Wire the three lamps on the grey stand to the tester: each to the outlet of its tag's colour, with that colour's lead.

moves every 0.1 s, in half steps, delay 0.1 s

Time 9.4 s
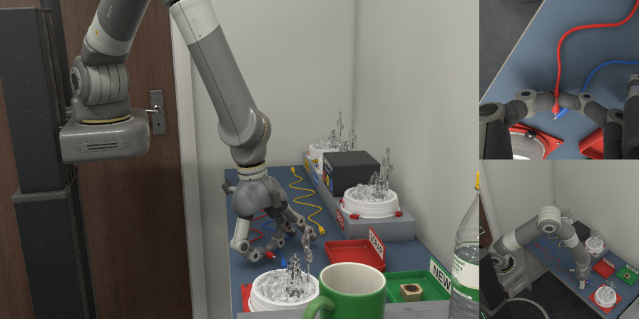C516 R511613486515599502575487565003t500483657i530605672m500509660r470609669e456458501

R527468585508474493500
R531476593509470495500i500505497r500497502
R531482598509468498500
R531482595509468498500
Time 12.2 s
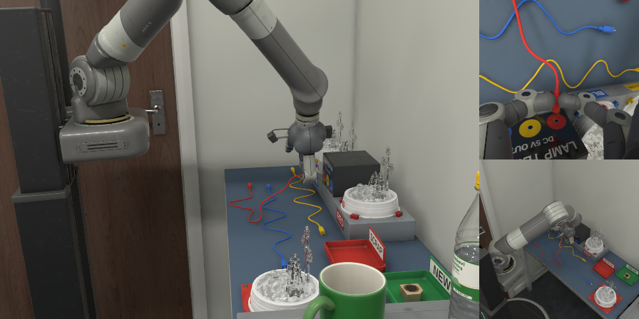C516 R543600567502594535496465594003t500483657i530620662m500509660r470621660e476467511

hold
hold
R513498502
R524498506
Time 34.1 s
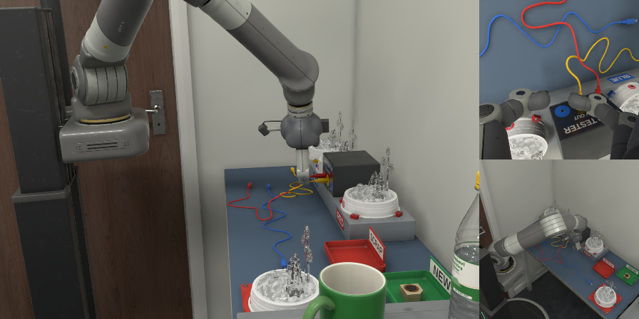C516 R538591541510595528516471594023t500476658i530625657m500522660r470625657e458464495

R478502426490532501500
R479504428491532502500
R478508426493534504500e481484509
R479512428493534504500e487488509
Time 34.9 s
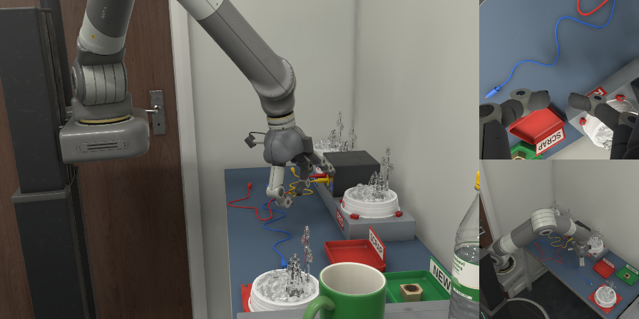C516 R528595507516598509562483576023t500476658i530625657m500522660r470625657e449456499

R479526428491532505500
R479528428494534505500
R479530428494532505500
R479534431492530507500
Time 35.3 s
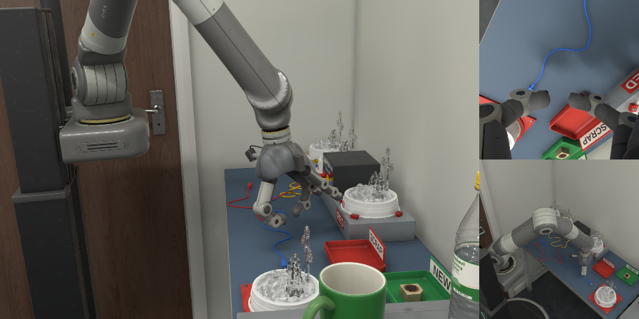C516 R523601491513599500580489558023t500476658i530625657m500522660r470625657e451457499

R482538446494524505500
R492540470497514503500
R497530487498506501500
R499512496
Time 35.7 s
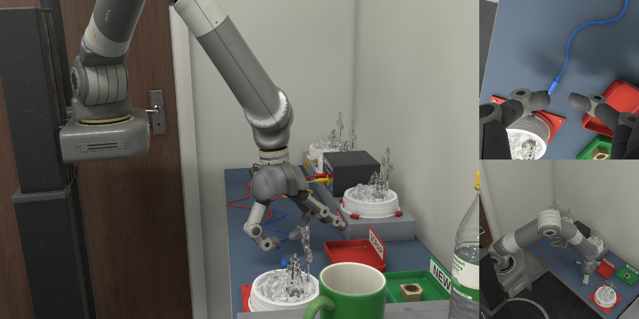C516 R520610479509600495590494543023t500476658i530625657m500522660r470625657e457462497

R498502501
hold
hold
R500520500500502500500
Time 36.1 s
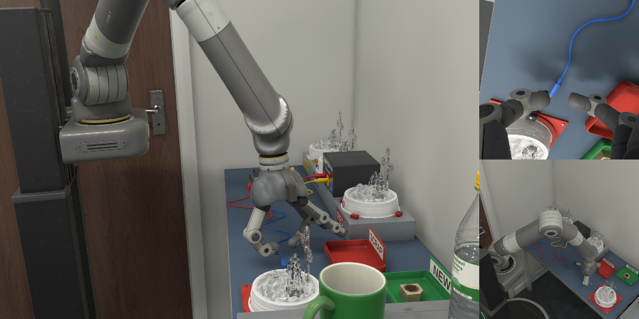C516 R519611478509599495590494543023t500476658i530625657m500522660r470625657e457462497

R500540500500504500500
R502544499
R500532500
R498516501
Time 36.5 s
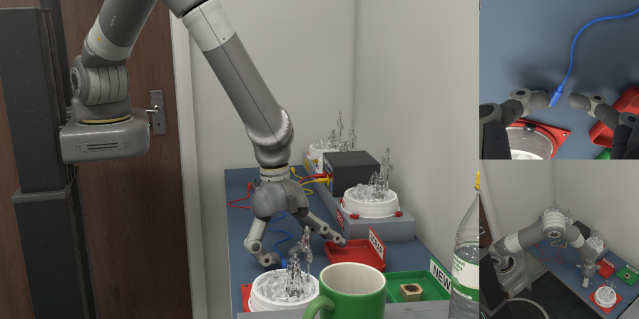C516 R520618478508600495591495541023t500476658i530625657m500522660r470625657e461466496

hold
hold
Rt500504501m500496501
hold
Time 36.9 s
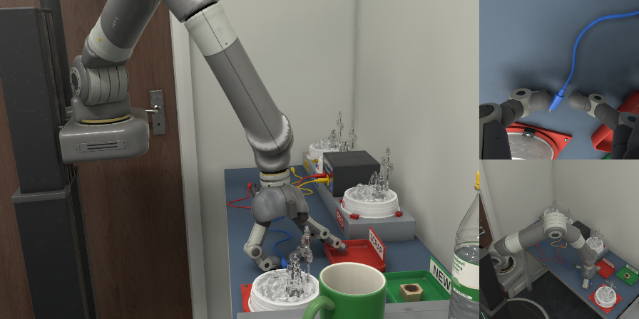C516 R519619478508599494591495541022t500477657i530625657m500522660r470625657e462467496

Rm500495500
Rt500503501m500495500
Rt500503501m500495500
Rm500495500
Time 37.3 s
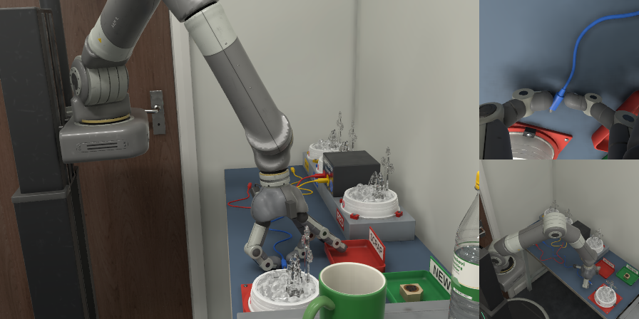C516 R519619478508599494591495541014t500480658i530625657m500516660r470625657e462467496

Rt500504500m500495499
Rt500504500m500498500
Rt500507496i500498502m500488493r500498502
Rt500514491i500495505m500476483r500495505
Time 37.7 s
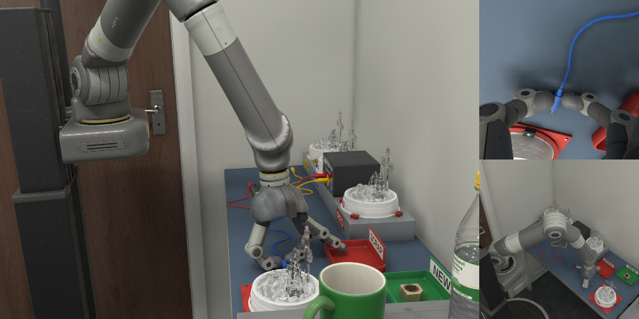C516 R519619478508599494591495541008t500482658i530625657m500513660r470625657e462467496

Rt500519487i500491508m500468475r500491507
Ri500491507m500471477r500491507
R500490500500500497500t500520488i500492506m500469477r500492506
R500468500502500493500i500492506r500492505
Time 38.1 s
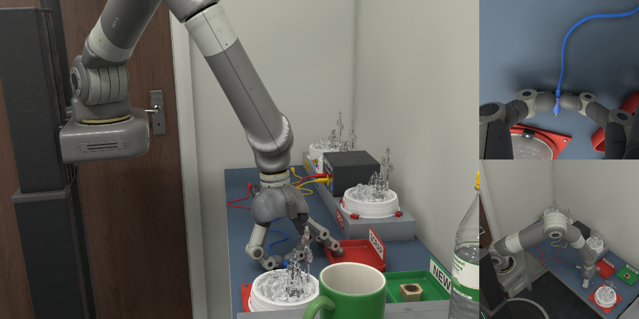C516 R520619479509599494591494541003t500484656i530616664m500510658r470616664e462467496

R500450506505498490500i500492505r500492505
R502442514508492488500i500492505m500468476r500492505
R508454530509484486500i500494504r500492505
R515472548509474486500i500493504r500492505
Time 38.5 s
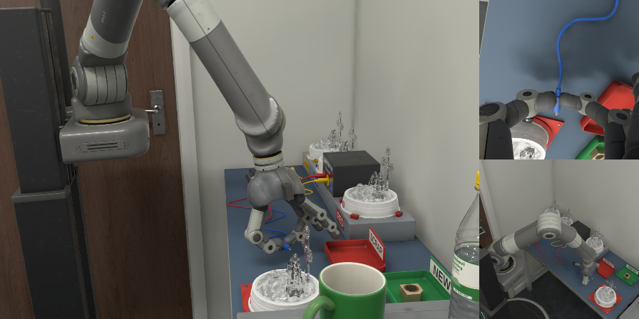C516 R520609481517599499588486545003t500484657i530607671m500510659r470606671e453461495

R519484561509468489500r500493504
R517488565511466491500i500497501
R516488563511468491500i500497501r500497501e470522463
R517490562512468489500i500497501e473526460
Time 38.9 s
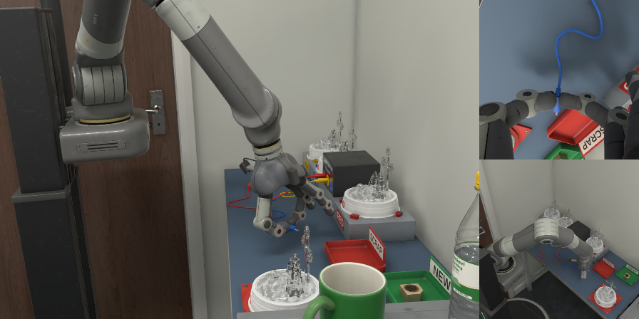C516 R524605494524597510574475563002t500484657i530601674m500510659r470598675e446461491

R519490564512466489500i500495502r500498501e478530463
R519488564512466492500i500495502r500497501e483534462
R517488562513468494500e488540462
R517488562513468494500
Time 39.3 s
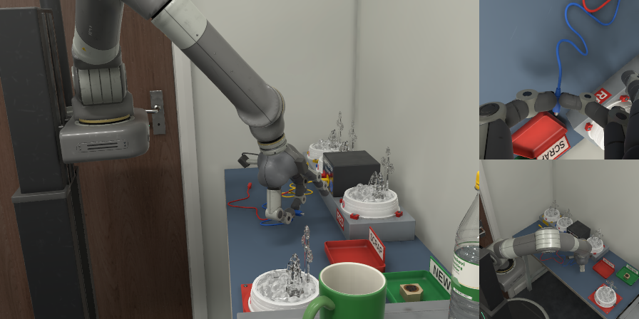C516 R528602509525594524554465577002t500484657i530595676m500510659r470595676e441467483

R517488562514466495500
R517488562514466495500
R517490562514468495500
R517488562514468498500
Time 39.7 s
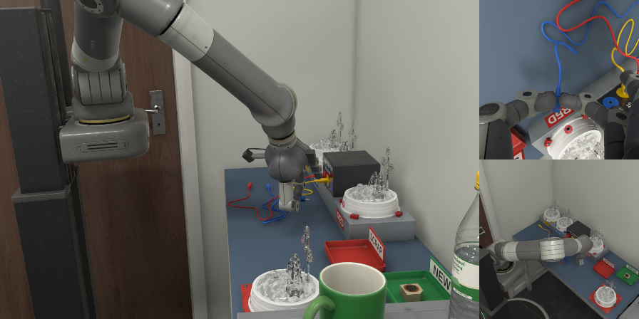C516 R532599523521589540531456584002t500484657i530594676m500510659r470594676e441476476

R517488562514468498500
R520488562514468498500
R523492560513468499500
R528500558514468501500
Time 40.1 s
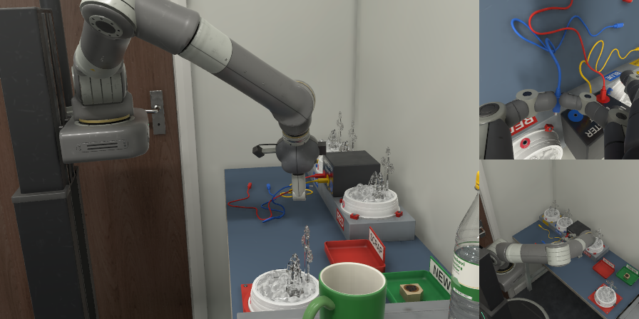C516 R536597537510584553509446584002t500484657i530594676m500510659r470594676e448486473

R531510547511476501500
R534520526506488500500
R526520512503496500500
hold
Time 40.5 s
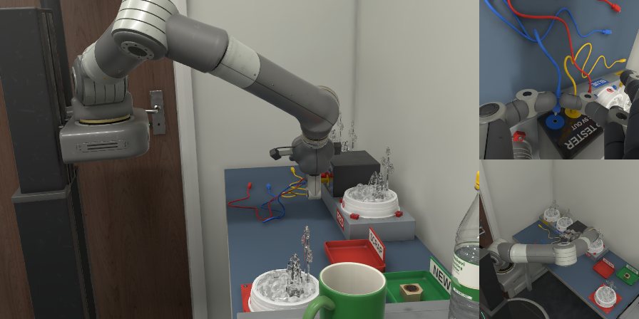C516 R543599545501581559497441581002t500484657i530594676m500510659r470594676e459496474

hold
R499498498499500498500
R500500500
Ri500515492m500469475r500515492
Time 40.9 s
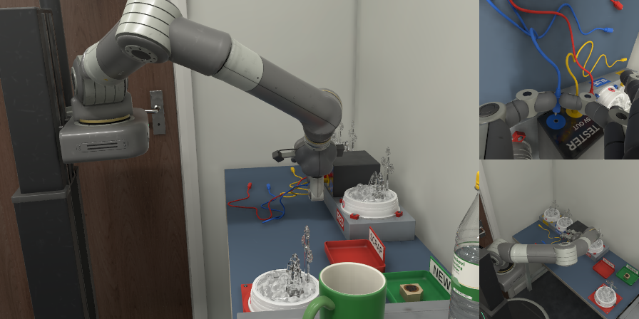C516 R543600545501581559497441581002t500484657i530594676m500510659r470594676e461498474

Ri500521488r500521488
Ri500521487r500521487
Ri500518487r500518487
Ri500513489r500513489
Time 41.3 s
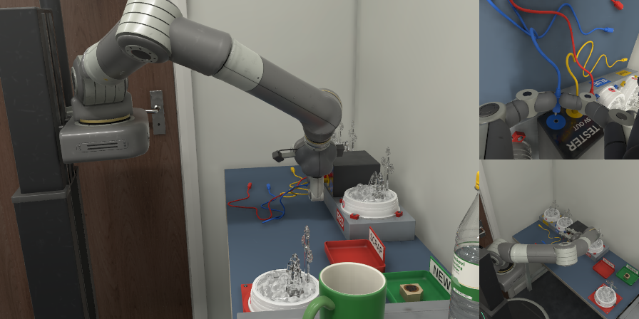C516 R543600545501581559497441581002t500484657i530615664m500510659r470615665e461498475

Ri500509493r500509492
hold
hold
hold
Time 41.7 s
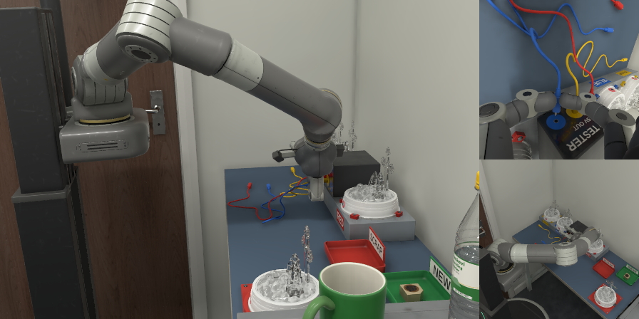C516 R543600545501581559497441581002t500484657i530627655m500510659r470626655e461498475

hold
R514500501500498497500
R525500502500494497500
R522504504
R512506505
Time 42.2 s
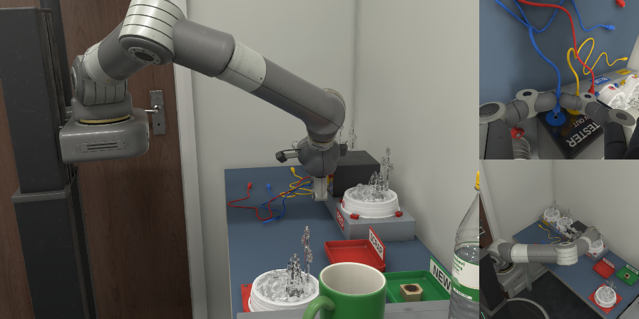C516 R547600546501581559494441581002t500484657i530626655m500510659r470626655e464500476

R507506505
R508506506
R508504503
R506500500
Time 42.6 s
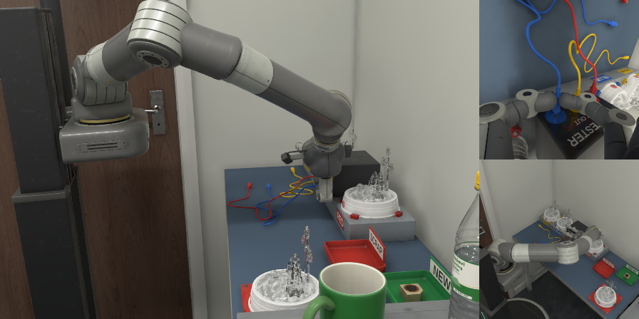C516 R549602547500581559494441581003t500484657i530626655m500510659r470626655e466501477

R510498499500500497500
R516498500
R518498500
R521498500
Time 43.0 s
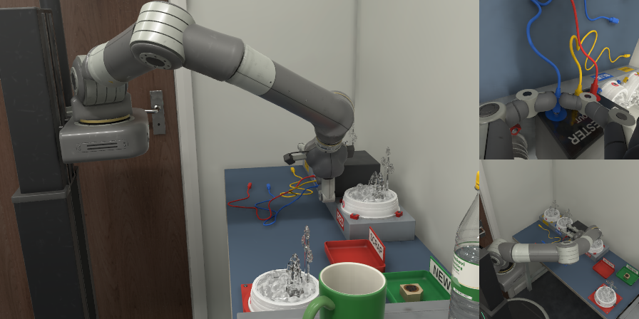C516 R550602547501581559493441580002t500484657i530626655m500510659r470626655e467501477

hold
R513498499
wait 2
R510498499
R504498499
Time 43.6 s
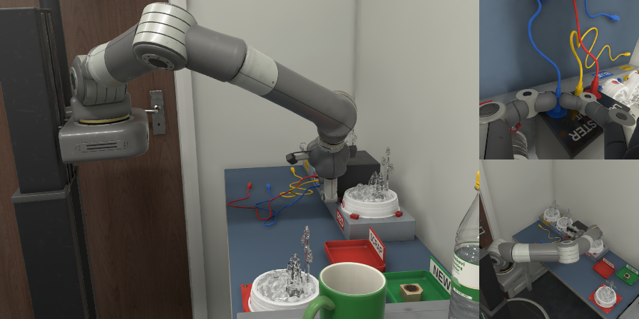C516 R551602547501581559493441580002t500484657i530626655m500510659r470626655e467502477

R502498499
R499498498
R497498500
hold
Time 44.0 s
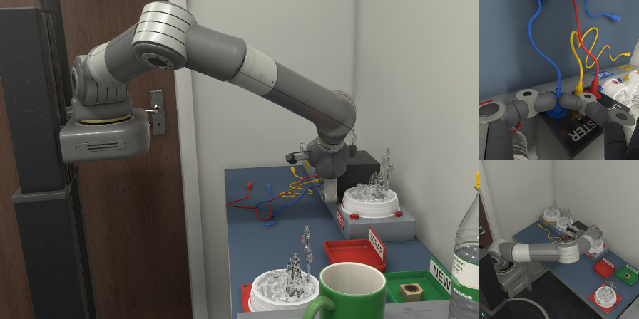C516 R551602547501581559493441581003t500484657i530626655m500510659r470626655e467501477

hold
Rt500510494m500482489
R500498500t500500499m500499500
Rt500498500m500501500
Rt500497500m500502500
Rt500497500m500503500
Rt500492501m500510500r500500501
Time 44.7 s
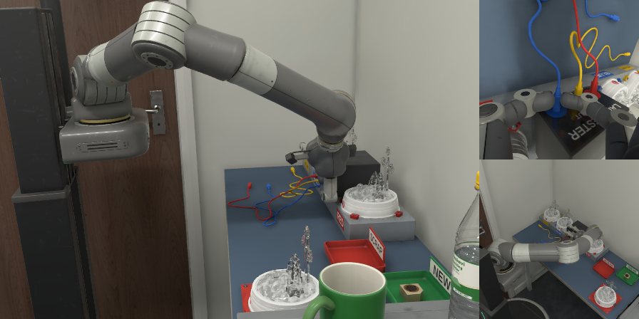C516 R551601547501581559493441581007t500481657i530626655m500512660r470626655e467501477

Rt500492501i500499501m500511500r500499501
Rt500496501m500508500
Rm500503500
Rt500501500i500499501
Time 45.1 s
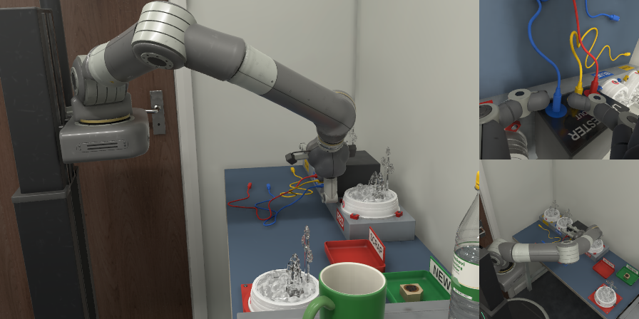C516 R551601547501581559493441581024t500475658i530626656m500522660r470625656e467501477

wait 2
Rr500500501
hold
R496492495
R488476484
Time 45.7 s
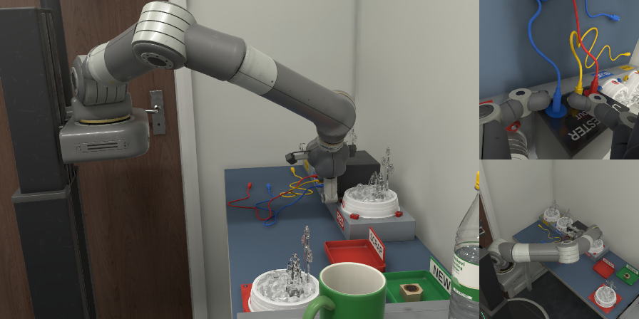C516 R551601547501581559493441581023t500476658i530625657m500522660r470625656e467501477

R472462487498500501500e469472490
R453456501494502502500e459452493
R453468531486506502500
R465490569476510503500
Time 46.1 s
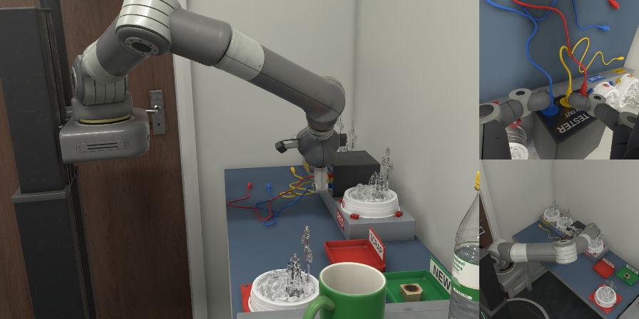C516 R544593546502583556495444583023t500476658i530625657m500522660r470625657e460494476

R476508591470512505500
R480512598468512507500
R481512594468514507500
R482512591468514507500e558452609
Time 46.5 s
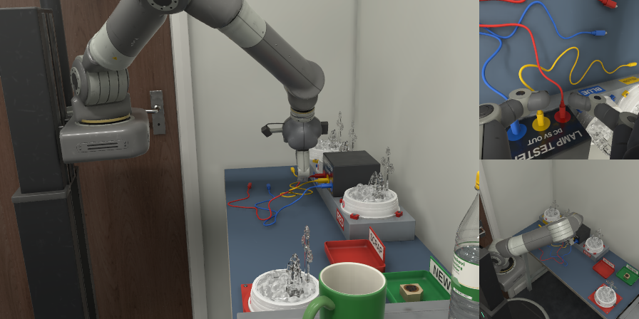C516 R538595565502593536505464593023t500476658i530625657m500522660r470625657e467476492

R485512588470514508500e555478596
R483512584473514508500e553482605
R484510581474512510500e548484612
R483510584472512511500e547496613
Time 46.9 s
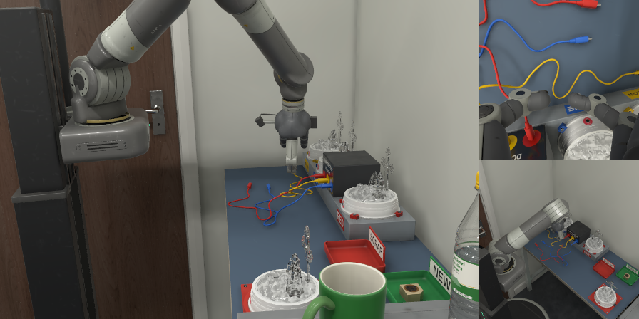C516 R534598584499599515517486598023t500476658i530625657m500522660r470625657e480468516

R485512583472514511500
R485520583475514511500
R485528577475514511500
R488536553483510507500
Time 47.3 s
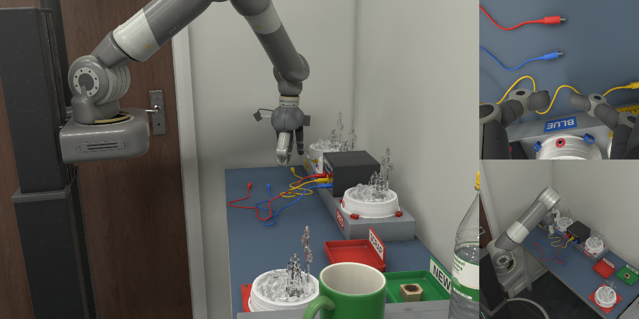C516 R530603603489599493529510595023t500476658i530625657m500522660r470625657e492472547

R496540525493504504500
R498526504
hold
hold
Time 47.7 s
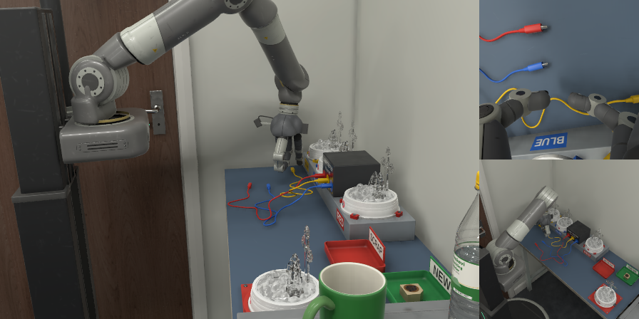C516 R530609606487599489530514594023t500476658i530625657m500522660r470625657e496476552

hold
R501516502
R500532503
R490530501
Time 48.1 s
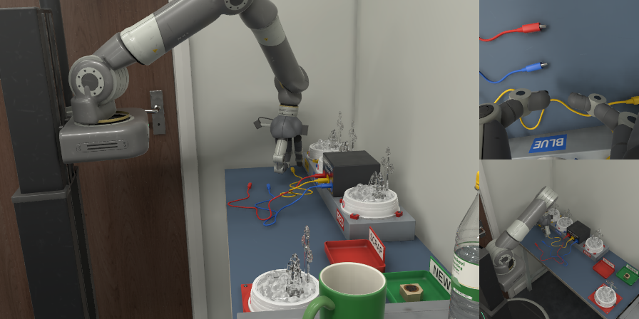C516 R530611607487599489530514594023t500476658i530625657m500522660r470625657e496477552

R477518499
R463508498
R451502498r500502498e491484492
R445500498r500500499e489482491
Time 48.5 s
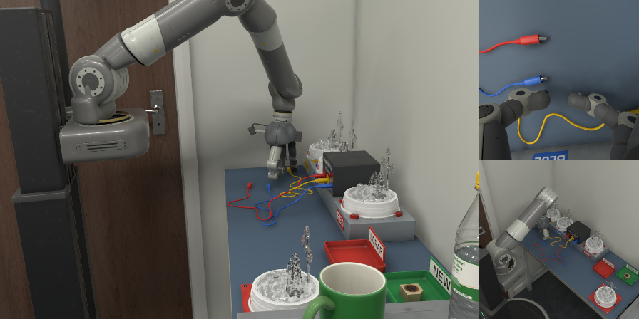C516 R524615606487599490530514594023t500476658i530625657m500522660r470625657e497478553

R449494497r500499500
R470474500500498500500r500499500
R490458501500496500500
R498464501502484499500r500501500
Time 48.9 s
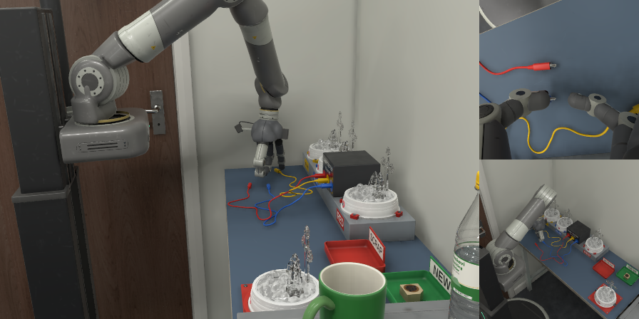C516 R515611606488599490530514595023t500476658i530625657m500522660r470624657e493473552

R500482503506472498500r500500501
R498496504507466496500r500500501
R498500501505466496500
R497500503506466498500
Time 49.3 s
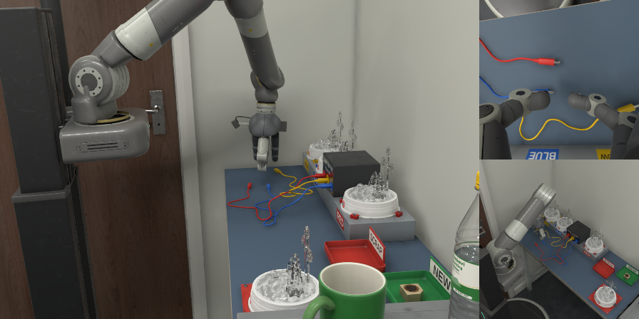C516 R515607607493599491509509599023t500476658i530625657m500522660r470625657e490469550

R497500505507466496500
R498502504507466496500e500502484
R500502506506466498500
R502502509507466499500
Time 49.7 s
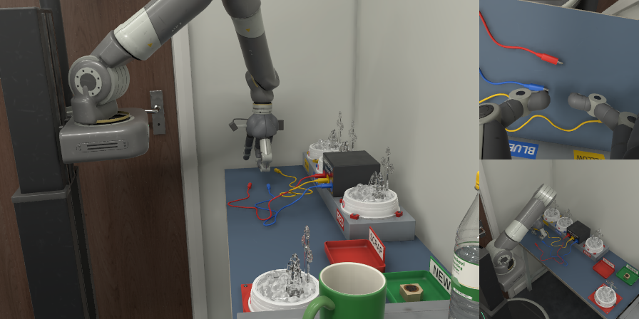C516 R515608608497600495483505598023t500476658i530625657m500522660r470623658e490468548

R502502511507466499500
R503502513506466498500
R507500517506466498500
R509500519504466499500
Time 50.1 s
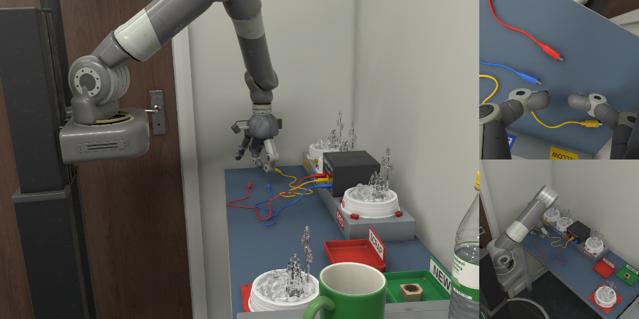C516 R516608611499600499457501590023t500476658i530625657m500522660r470623658e491469546

R510502520504466499500
R511502522504466499500
R513502523504468499500
R513502523504468499500e514520495
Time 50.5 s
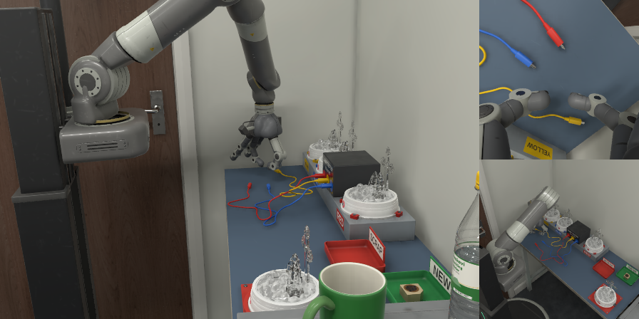C516 R518608615500600502435498576023t500476658i530625657m500522660r470623658e492472546

R514500525504466499500
R515500526504468499500
R515502529504468499500
R515502529504468499500
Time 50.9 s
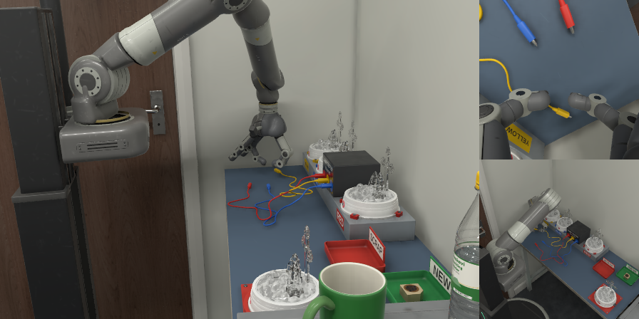C516 R521608621499600505418497557023t500476658i530625657m500522660r470623658e495476546

R517500528504468499500
R518500529503468500500
R516502531503468500500
R518502532504470499500
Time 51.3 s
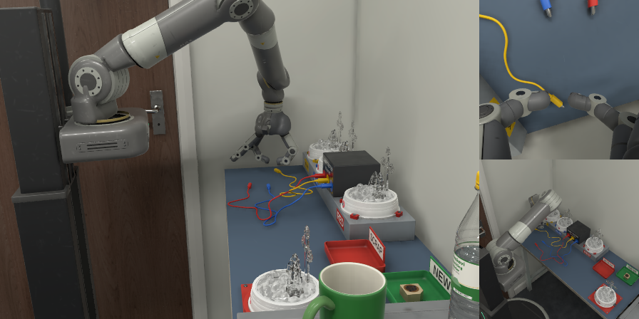C516 R525609628498600507406495534023t500476658i530625657m500522660r470623658e498481548

R517502528504472499500
R516500524503476500500
R510500518503482500500
R505500509
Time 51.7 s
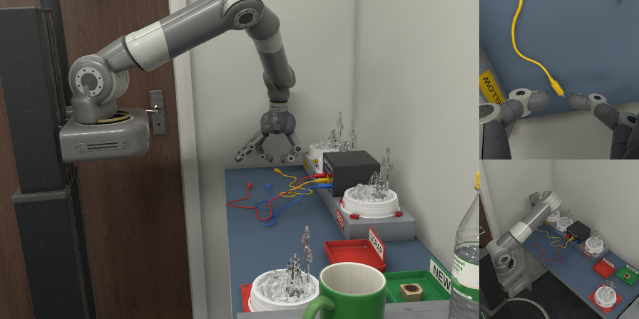C516 R528609634496600509401494515023t500476658i530625657m500522660r470623658e501486550

hold
R500500500500500500500
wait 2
R502504499500494500500
R502508499500486500500e506514498
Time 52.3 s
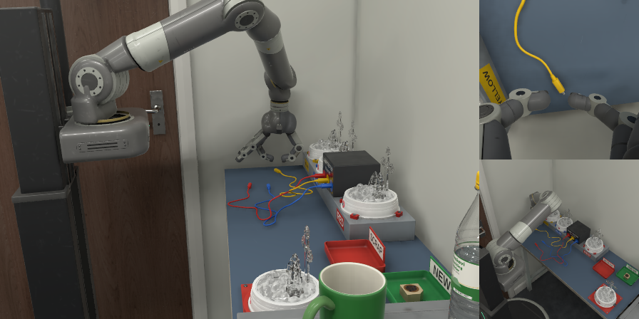C516 R529609635496599509401495512023t500476658i530625657m500522660r470623658e502487551

R500512500500482500500e507518496
R499516498500480500500
R502528499500482500500
R500538500500488500500
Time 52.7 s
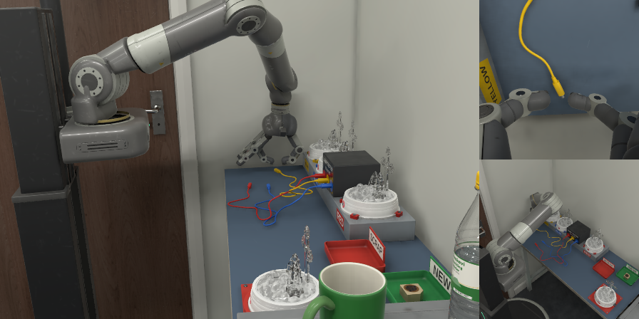C516 R529612634494599509400494499023t500476658i530625657m500522660r470623658e503490550

R500536500
R500526500
R500512500
hold
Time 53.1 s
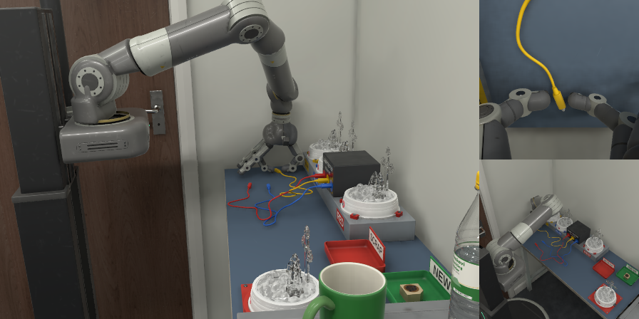C516 R529619634494599508400494494023t500476657i530625657m500522660r470623658e505495552

hold
Rt500504501m500495500
hold
R497504500m500495500
Rt500503501m500495500
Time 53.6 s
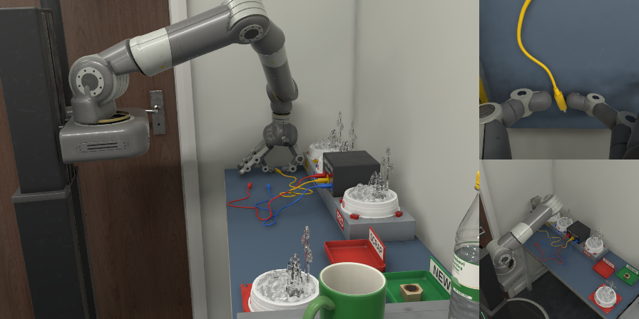C516 R529619634494599509400495494017t500478657i530625657m500519660r470623658e505495552

Rt500503501m500495500
Rm500495500
Rt500504500m500495500
Rt500499500m500499499
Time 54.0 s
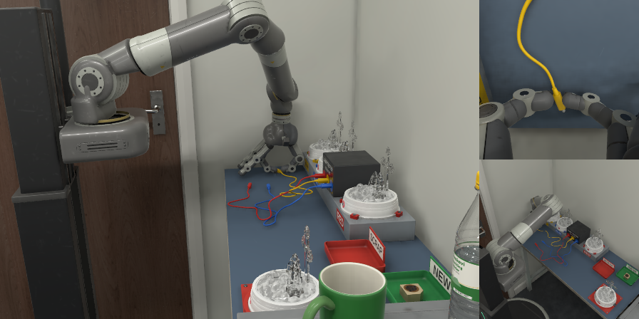C516 R529619634495599509400495494010t500481658i530625657m500513660r470623658e504494552

Rt500507496i500498502m500487492r500499501
Rt500515491i500494505m500475482r500496503
Rt500521487i500491508m500470476r500492506
R499502498i500492507m500472479r500492506
